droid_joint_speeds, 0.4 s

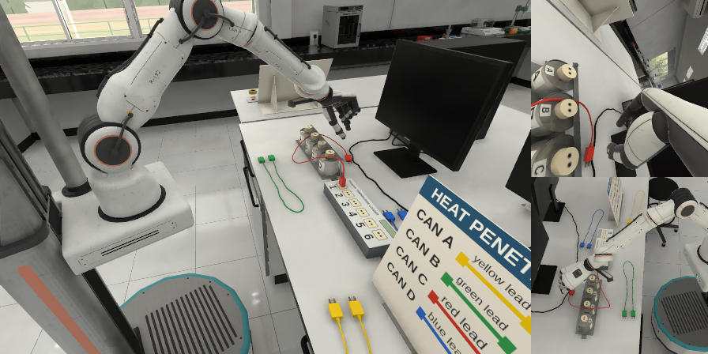R joints -2 41 86 -28 3 -7, 864 8 121, 30 -34 -89, 89 45 13, 24, tips 21 35 176, 22 98 178, 9 62 105, -14 57 94, -30 56 85. Torso joints 533. Camera 75 -687 590, 42 71 -56, 85 -53 -4

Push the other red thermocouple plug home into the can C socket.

[-0.10, 0.30, -0.65, -0.36, 1.00, 0.63, 0.83, 0.000, 0.000, 0.000, 0.000, 0.000, 0.000, 0.000, 0.000, 0.000, 0.000, 0.000, 0.000, 0.000, 0.000, 0.000, 0.000]
